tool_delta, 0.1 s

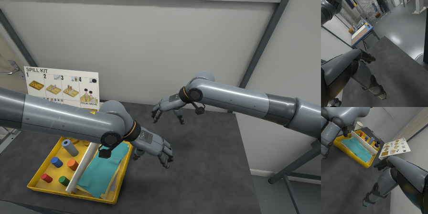R 33 503 411, -1 100 1, -99 -1 14, 96, tips 16 -12 122, 29 105 124, 6 107 125, -18 107 121. L -30 508 238, 0 100 0, -99 0 14, 96, tips 17 13 122, 29 -102 125, 6 -107 124, -18 -107 121. Base. Head -5 46. Camera 701, 0 72 70, 100 0 0

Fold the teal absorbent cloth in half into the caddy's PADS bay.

R500473495500500500500t500500500i501502500m500500500r500500500 L501478494500500500499t500499500i501495498m500500500r500500500 B500500500 E499500
